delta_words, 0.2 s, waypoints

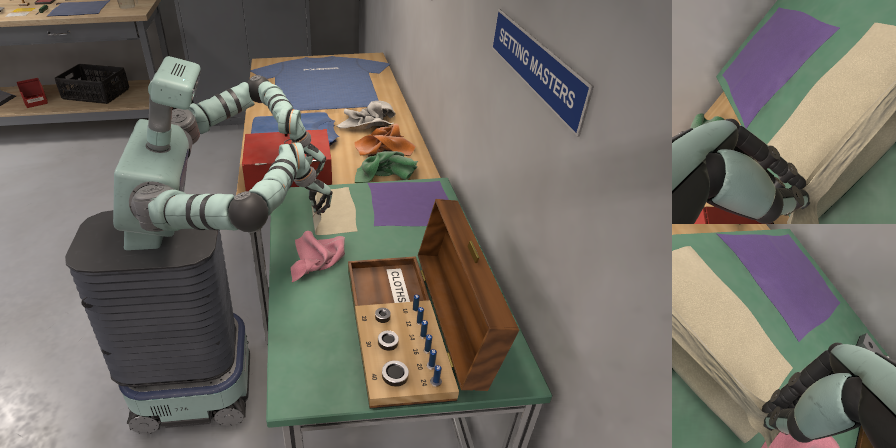R -72 914 1292, -17 99 -3, 97 17 16, 0, tips 11 35 104, 18 40 105, 3 41 105. L -93 921 1495, -18 98 -1, -98 -18 -6, 0, tips 14 -30 105, 19 -41 105, 3 -36 104. Base. Camera 1847, -1 60 80, 100 2 0

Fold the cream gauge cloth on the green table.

R right 16 down 4 away 1 tipleft 2t505529484i497482489m501491495 L right 13 down 4 away 3 tipleft 3t501485494i498509496m501502499 B500500500
